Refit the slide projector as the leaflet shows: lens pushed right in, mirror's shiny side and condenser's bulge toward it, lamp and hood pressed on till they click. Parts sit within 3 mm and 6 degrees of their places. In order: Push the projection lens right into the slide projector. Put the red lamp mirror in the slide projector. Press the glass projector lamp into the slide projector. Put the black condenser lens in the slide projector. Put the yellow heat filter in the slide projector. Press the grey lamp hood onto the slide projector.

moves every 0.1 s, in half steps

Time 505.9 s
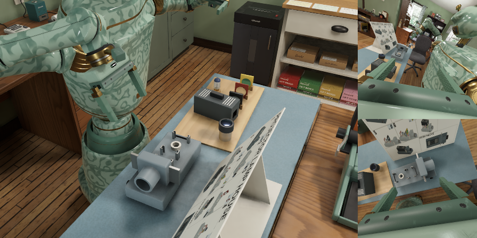C538 R467621422538591481449504414110e376589420 L521603560456514412411484542110e505632657

L501474514505494487500e465388547
L502474505505494487500e467386535
L501474498505494487500e471384520
L502476492505494487500
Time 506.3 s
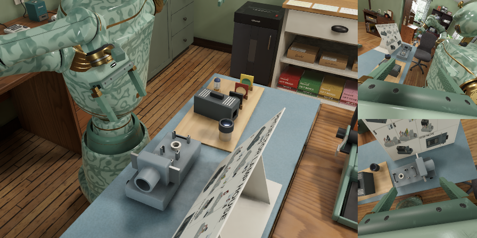C538 R467621422538590481449504414110e376589420 L521597561462522410407492537110e498607664

L503480486506494489500e480402496
L505486482506496489500e485416490
L504488484505496491500e488436489
L502492488503498495500e490450490
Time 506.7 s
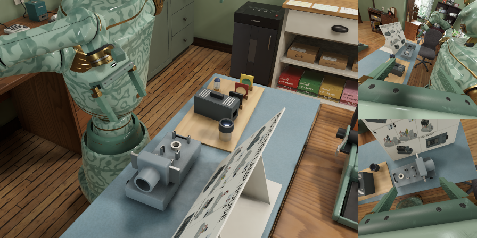C538 R467621422538591481449504414110e377589420 L522594557467529410406497534110e495588662

L499496493502498496500
hold
L500498500
hold
hold
